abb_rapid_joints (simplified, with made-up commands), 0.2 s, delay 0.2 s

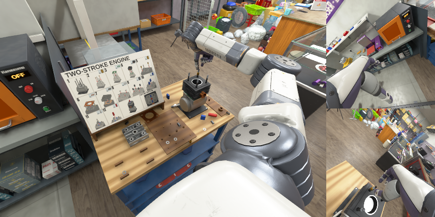R joints 53 78 -47 83 42 -97 89, 472 -682 273, -1 -5 -100, -4 -100 5, 11, tips 15 28 125, 15 66 125, 6 43 74, -10 40 66, -22 39 60. L joints -7 89 55 110 93 -100 19, 394 467 515, 0 0 -100, -100 0 0, 96, tips 15 12 123, 21 -106 124, 4 -106 125, -13 -107 122, -28 -104 102. Torso joints 774. Base. Head -44 47. Camera 107 -55 686, 49 -48 -73, -70 -72 0
T_ROB_R: MoveAbsJ [52.6,78.1,-46.7,82.6,41.7,-97.1,88.7], v10, fine, tool0;
T_ROB_R: g_MoveTo 11.0;
T_ROB_R: Set_thumb [15.2,28.5,124.5];
T_ROB_R: Set_index [15.0,66.0,125.2];
T_ROB_R: Set_middle [6.4,43.0,73.6];
T_ROB_R: Set_ring [-9.7,40.2,65.8];
T_ROB_R: Set_little [-21.5,38.8,59.6];
T_ROB_L: MoveAbsJ [-7.0,88.5,54.7,109.9,92.6,-100.4,18.9], v10, fine, tool0;
T_ROB_L: g_MoveTo 96.0;
T_ROB_L: Set_thumb [15.0,12.0,123.1];
T_ROB_L: Set_index [21.1,-105.6,124.2];
T_ROB_L: Set_middle [4.0,-106.2,125.3];
T_ROB_L: Set_ring [-12.6,-106.9,121.5];
T_ROB_L: Set_little [-28.2,-104.4,102.2];
Set_torso [774.4];
Set_base [0.0,0.0,0.0];
Set_head [-44.1,46.9];

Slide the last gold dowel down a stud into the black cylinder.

T_ROB_R: MoveAbsJ [53.1,78.1,-46.4,82.6,41.6,-97.7,88.1], v10, fine, tool0;
T_ROB_R: g_MoveTo 14.4;
T_ROB_R: Set_thumb [14.7,24.5,125.0];
T_ROB_R: Set_index [14.6,70.5,126.7];
T_ROB_R: Set_middle [6.3,43.1,73.9];
T_ROB_R: Set_ring [-9.7,40.2,65.3];
T_ROB_R: Set_little [-20.9,39.5,58.8];
